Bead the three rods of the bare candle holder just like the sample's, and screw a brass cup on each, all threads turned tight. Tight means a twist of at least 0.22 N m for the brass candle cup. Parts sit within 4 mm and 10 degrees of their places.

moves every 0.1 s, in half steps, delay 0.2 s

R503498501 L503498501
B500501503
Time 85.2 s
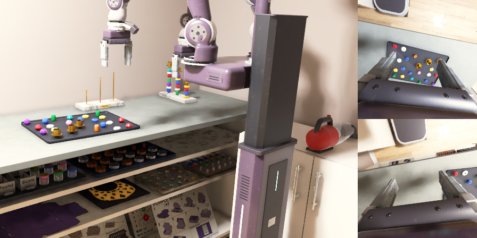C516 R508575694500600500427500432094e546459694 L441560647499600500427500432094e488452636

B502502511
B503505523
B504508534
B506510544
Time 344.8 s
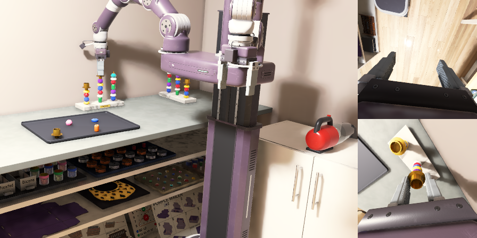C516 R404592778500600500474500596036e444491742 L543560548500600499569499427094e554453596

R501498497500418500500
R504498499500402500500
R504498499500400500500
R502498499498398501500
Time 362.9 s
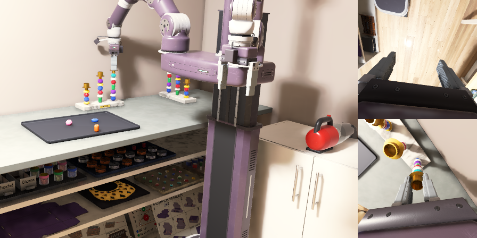C516 R419586791500600500479500598026e453487748 L543560548500600499569500427094e554453596

R503498501499500498510
hold
hold
hold
R503498497500492500500
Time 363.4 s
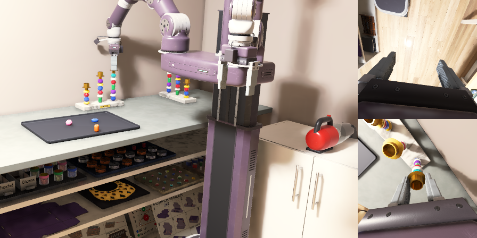C516 R419586791500600500480500598036e453487748 L543559548500600499569499427094e554453596

R501498497500458500500
R501498497500420500500
R501498497500404500500
R502498499500402500500
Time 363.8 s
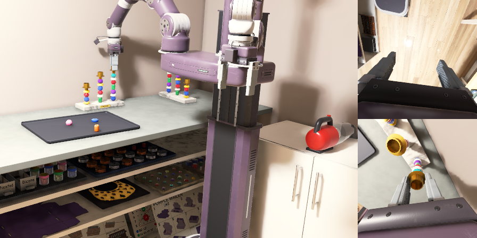C516 R419586791501600500449500586036e453487748 L543559548500600499569499427094e554453596

R502498499498402501500
R502498499498402501500
R502498499500402500500
R501498497500400500500
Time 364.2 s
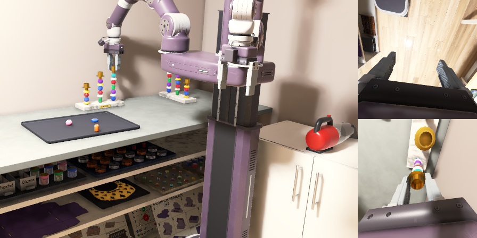C516 R419586791500600500404500528036e453487748 L543559548500600499569499427094e554453596

R501498497498402501500
R502498499498402501500
R502498499501402502500
R501498497501402502500
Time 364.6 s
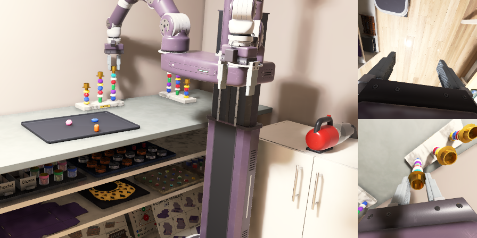C516 R419586791500600500412500453036e453487748 L543560548500600499569499427094e554453596

R501498497500402500500
R502498499500402500500
R502498499500402500500
R502498499500402500500
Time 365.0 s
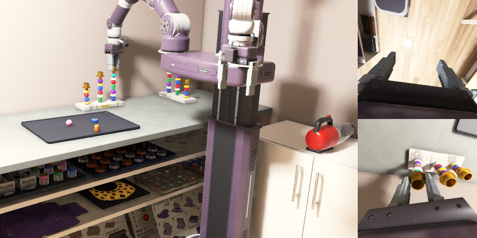C516 R419586791499600500468500405036e454487748 L543560548500600499569499427094e554453596

R501498497500402500500
R501498497500402500500
R501498497500402500500
R502498499500402500500
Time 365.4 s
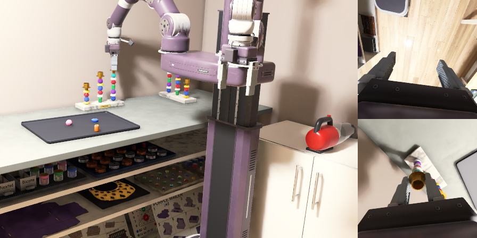C516 R419586791500600500542500409036e453487748 L543559548500600499569499427094e554453596

R502498499500402500500
R502498499500408500500
R501498497500444500500
hold
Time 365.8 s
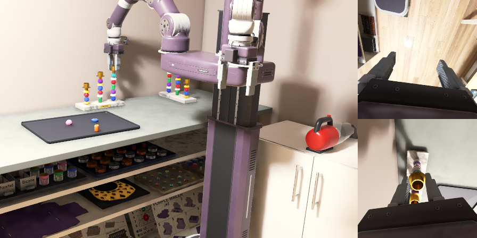C516 R419586791500600500592500461036e453487748 L543559548500600499569499427094e554453596

hold
R502498499
R502498499500500500464
hold
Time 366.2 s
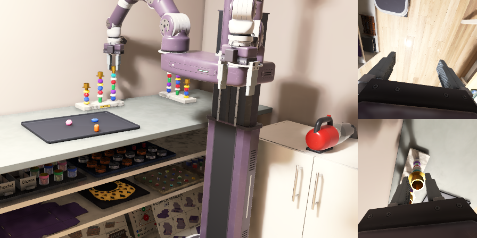C516 R419586791500600500595500469036e453487748 L543560548500600499569499427094e554453596

hold
hold
R502498499500508500500
R502498499500542500500
R502498499500580500500
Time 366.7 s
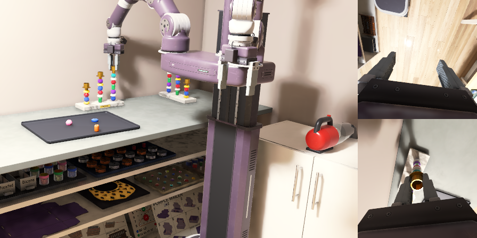C516 R419586791500600500595500468026e453487748 L543560548500600499569499427094e554453596

R502498499500596500500
R502498499500596500500
R502498499500598500500
R500498500502600499500
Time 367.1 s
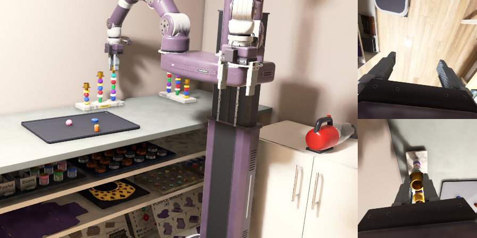C516 R419586791500600500561500421026e454487748 L543560548500600499569499427094e554453596

R500498500502598499500
R500498500500596500500
R500498500500598500500
R500498500502600499500
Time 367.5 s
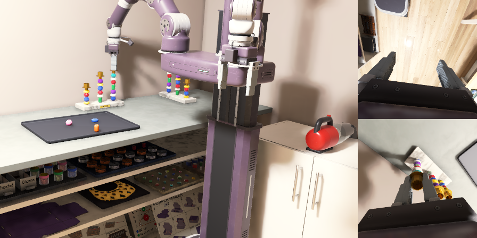C516 R419586791500600500490500401026e453487748 L543560548500600499569500427094e554453596

R501498502502598499500
R501498502500598500500
R503498501502598499500
R503498501502598499500
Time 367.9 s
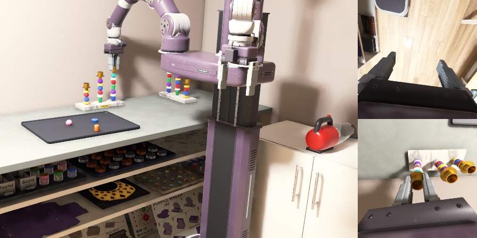C516 R419586791500600500424500435026e453487748 L543560548500600499569500427094e554453596

R503498501502598499500
R503498501502600499500
R503498501502598499500
R503498501502598499500
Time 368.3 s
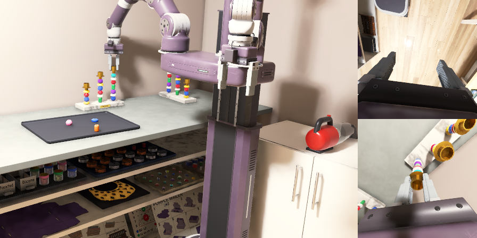C516 R419586790500600500400500506026e453487748 L543560548500600499569500427094e554453596

R503498501502598499500
R503498501502598499500
R503498501502598499500
R503498501500590500500
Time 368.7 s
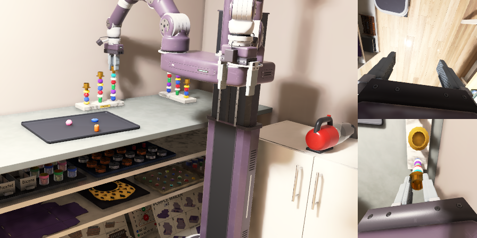C516 R419586791500600500432500574026e453487748 L543560548500600499569500427094e554453596

R503498501500556500500
hold
R503498501500502500500
hold
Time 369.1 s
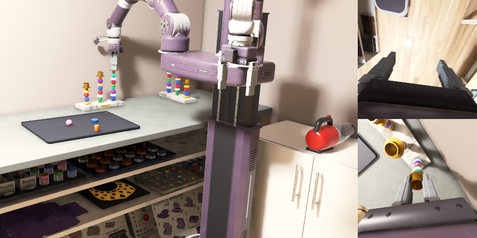C516 R419586791500600500479500598026e453487748 L543560548500600499569500427094e554453596

R503498501500500500510
hold
hold
hold
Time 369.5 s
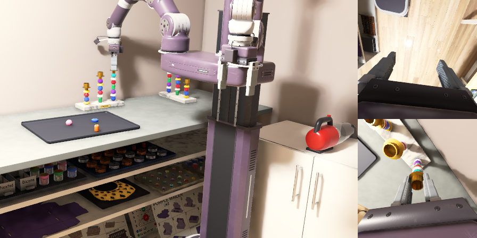C516 R419586791500600500480500598036e453487748 L543560548500600499569500427094e554453596

R501498497500492500500
R501498497500456500500
R501498497500420500500
R503498497500404500500
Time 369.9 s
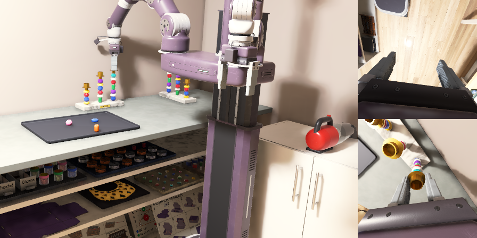C516 R419586791500600500473500596036e453487748 L543560548500600499569499427094e554453596

R502496499500402500500
R502496499500402500500
R502498499500400500500
R501498497498402501500
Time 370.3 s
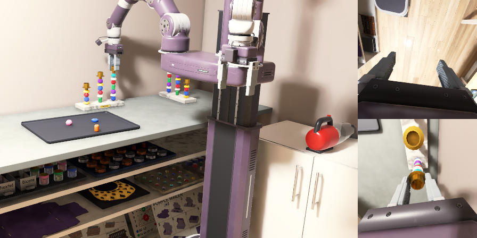C516 R419586791500600500416500554036e453487748 L543560548500600499569499427094e554453596

R501498497498402501500
R502498499500402500500
R502498499500402500500
R502498499500402500500
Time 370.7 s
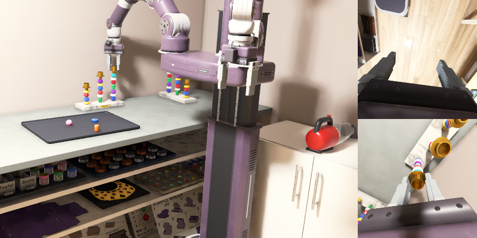C516 R419586791500600500402500480036e453487748 L543560548500600499569499427094e554453596

R502498499500402500500
R501498497498402501500
R501498497498402501500
R502498499501402502500
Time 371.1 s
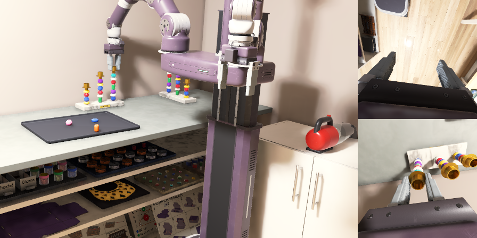C516 R419586791500600500442500418036e453487748 L543560548500600499569499427094e554453596

R502498499501402502500
R502496499500402500500
R502496499500404500500
R501498497500402500500
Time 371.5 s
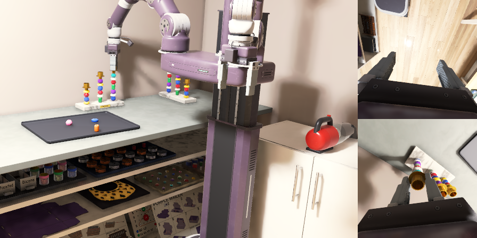C516 R419586791499600500515500401036e454487748 L543560548500600499569499427094e554453596

R501498497500402500500
R502498499500402500500
R502498499500408500500
R501498497500444500500
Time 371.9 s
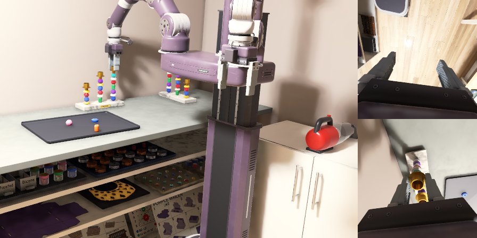C516 R419586791500600500579500439036e454487748 L543560548500600499569499427094e554453596

R501498497500482500500
hold
R502498499
R502498499501502502464
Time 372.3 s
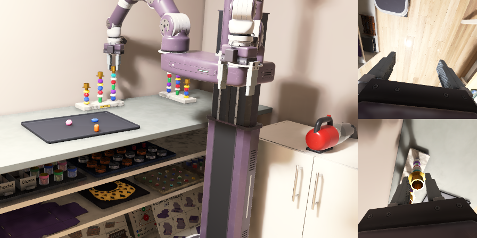C516 R419586791500600500595500470036e453487748 L543560548500600499569499427094e554453596

hold
R502498499500500500500
hold
R502498499500506500500
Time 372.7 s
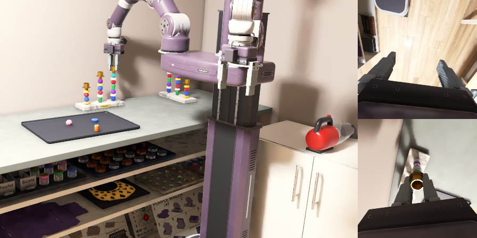C516 R419586791500600500595500469026e454487748 L543560548500600499569499427094e554453596

R502498499500542500500
R502498499500580500500
R502498499500596500500
R502498499500598500500
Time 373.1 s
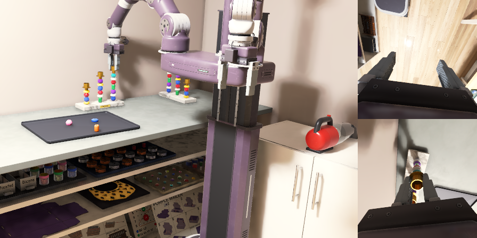C516 R419586791500600500581500441026e454487748 L543560548500600499569499427094e554453596

R500498500500598500500
R500498500500598500500
R500498500500598500500
R500498500502600499500
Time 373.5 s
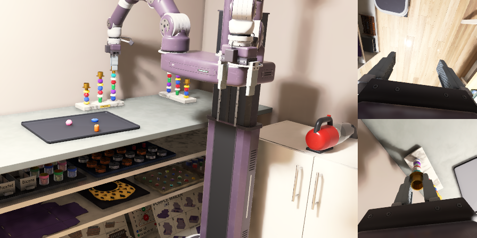C516 R419586791499600500518500402026e454487748 L543560548500600499569500427094e554453596

R500498500501598497500
R500498500500598500500
R501498502500598500500
R501498502500598500500
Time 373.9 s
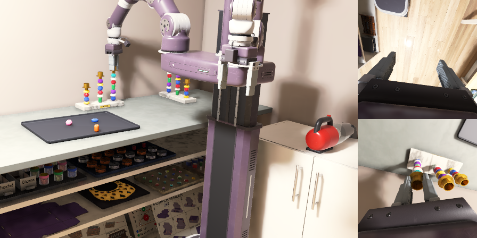C516 R419586790500600500444500417026e454487748 L543560548500600499569500427094e554453596

R501498502502598499500
R503498501502596499500
R503498501502598499500
R503498501502600499500
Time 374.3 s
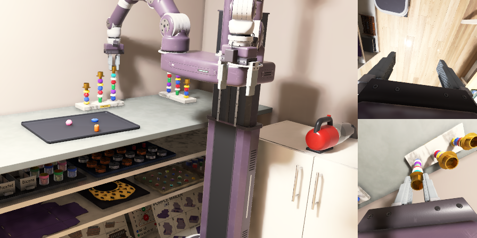C516 R419586790500600500403500477026e453487748 L543560548500600499569500427094e554453596

R503498501502598499500
R503496501502598499500
R503496501502598499500
R503496501500598500500
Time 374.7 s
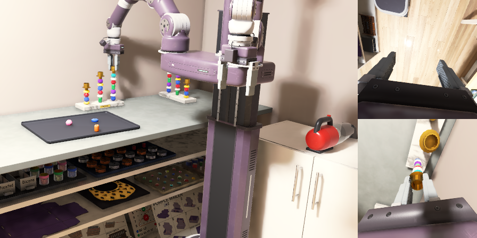C516 R419586790500600500414500551026e453487748 L543560548500600499569499427094e554453596

R503496501500598500500
R503496501500592500500
R504496500500556500500
hold
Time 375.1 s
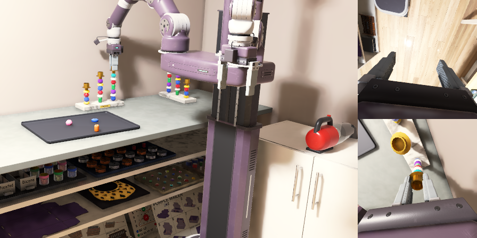C516 R418586791500600500471500596026e453487748 L543560548500600499569499427094e554453596

R504496500499502498500
hold
R504496500500500500500
hold
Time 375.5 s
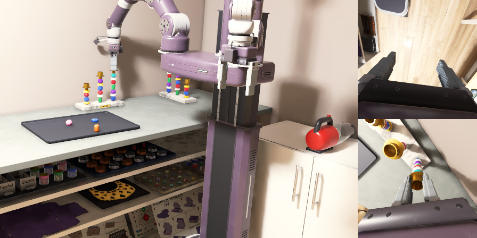C516 R418586791500600500480500598026e453487748 L543560548500600499569499427094e554453596

hold
R504496500500498500510
hold
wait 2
R501500497500492500500
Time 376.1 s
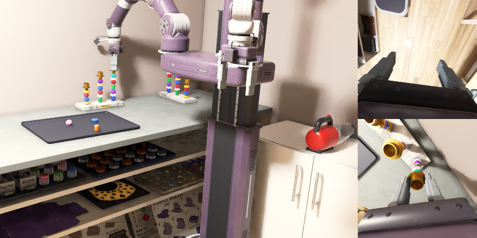C516 R419586791500600500479500598036e454487748 L543560548500600499569499427094e554453596

R501500497500458500500
R501498497500420500500
R501496497500404500500
R502498499500402500500
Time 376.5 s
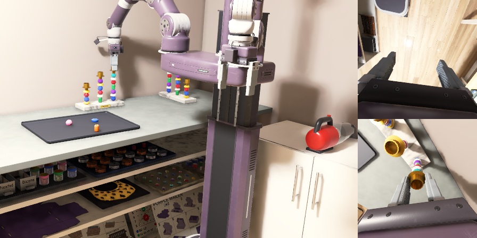C516 R419586791500600500458500591036e453487748 L543560548500600499569499427094e554453596

R502498499500402500500
R502498499498402501500
R502498499498402501500
R502498499500402500500
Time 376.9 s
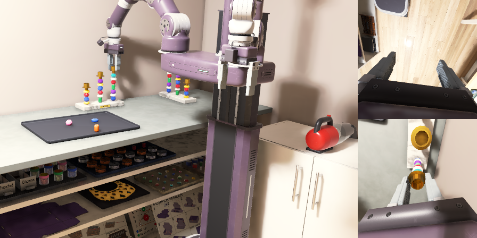C516 R419586791500600500407500536036e453487748 L543560548500600499569499427094e554453596

R501498497500400500500
R501498497500402500500
R501498497500402500500
R502498499498402501500
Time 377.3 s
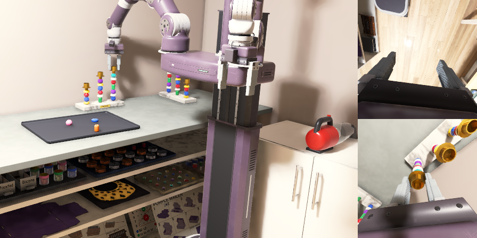C516 R419586791500600500407500462036e453487748 L543560548500600499569499427094e554453596

R502498499498402501500
R502498499500402500500
R501496497500402500500
R501496497500402500500
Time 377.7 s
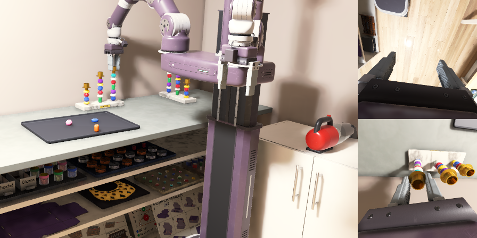C516 R419586791500600500459500409036e454487748 L543560548500600499569499427094e554453596

R502498499501402502500
R502498499501402502500
R502498499500402500500
R501498497500402500500
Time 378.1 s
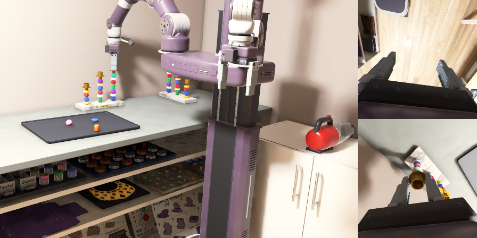C516 R419586791499600500533500406036e454487748 L543560548500600499569499427094e554453596

R501498497500402500500
R502498499500408500500
R502498499500446500500
R502498499500482500500
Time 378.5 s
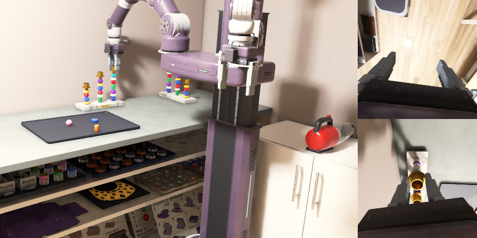C516 R419586791500600500589500454036e454487748 L543560548500600499569499427094e554453596

hold
hold
R501498497500500500464
hold
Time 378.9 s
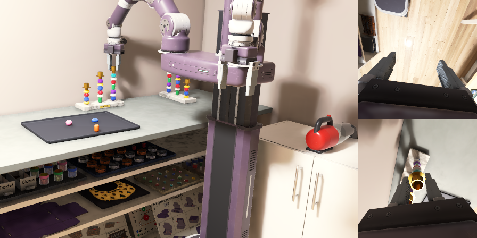C516 R419586791500600500595500469036e454487748 L543560548500600499569499427094e554453596

hold
hold
R501498497500508500500
R501498497500542500500
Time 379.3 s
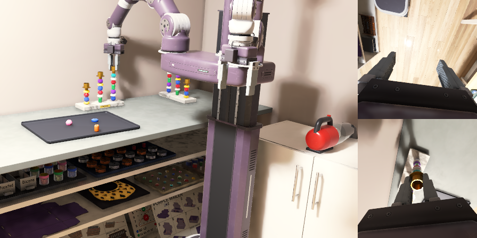C516 R419586791500600500595500469026e454487748 L543559548500600499569499427094e554453596

R501498497500580500500
R501498497500596500500
R502498499500598500500
R500498500500598500500
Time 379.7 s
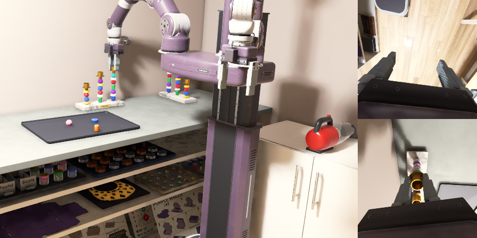C516 R419586791500600500568500426026e454487748 L543559548500600499569499427094e554453596

R500498500502598499500
R500498500502598499500
R500498500500598500500
R500498500500600500500
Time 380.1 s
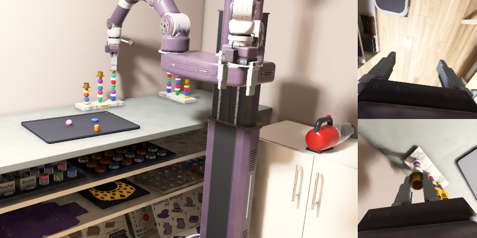C516 R419586791500600500499500400026e454487748 L543560548500600499569500427094e554453596

R500498500500598500500
R500498500502598499500
R501498502502598499500
R501498502502598499500
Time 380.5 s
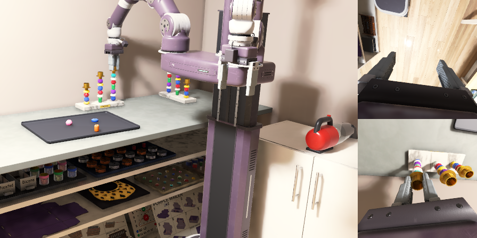C516 R419586790500600500430500429026e454487748 L543560548500600499569500427094e554453596

R501498502502598499500
R501498502502598499500
R501498502502598499500
R503498501502598499500
